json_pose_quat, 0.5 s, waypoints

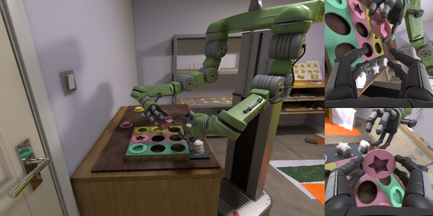R 581 -42 139, -9 91 -40, 83 29 48, 70, tips 18 -42 147, 18 44 147, -18 44 147, -18 -43 147. L 536 55 142, -10 -91 -41, -51 -30 81, 47, tips 19 31 147, 18 -32 147, -18 -29 147, -18 29 146. Base. Camera 965 554 456, -50 -80 -33, -84 54 -3
{"right": {"position": [0.581, -0.042, 0.139], "rotation": [0.289, -0.373, -0.751, -0.463], "gripper": 0.070, "thumb": [0.018, -0.042, 0.147], "index": [0.018, 0.044, 0.147], "middle": [-0.018, 0.044, 0.147], "ring": [-0.018, -0.043, 0.147]}, "left": {"position": [0.536, 0.055, 0.142], "rotation": [0.535, 0.801, -0.248, 0.100], "gripper": 0.047, "thumb": [0.019, 0.031, 0.147], "index": [0.018, -0.032, 0.147], "middle": [-0.018, -0.029, 0.147], "ring": [-0.018, 0.029, 0.146]}, "base": [0.000, 0.000, 0.000]}

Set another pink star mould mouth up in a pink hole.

{"right": {"position": [0.593, -0.065, 0.109], "rotation": [0.163, -0.354, -0.890, -0.235], "gripper": 0.055, "thumb": [0.018, -0.039, 0.147], "index": [0.018, 0.040, 0.147], "middle": [-0.018, 0.040, 0.147], "ring": [-0.018, -0.039, 0.146]}, "left": {"position": [0.492, 0.077, 0.119], "rotation": [0.288, 0.896, -0.337, 0.020], "thumb": [0.019, 0.032, 0.147], "middle": [-0.018, -0.031, 0.147], "ring": [-0.018, 0.031, 0.147]}}
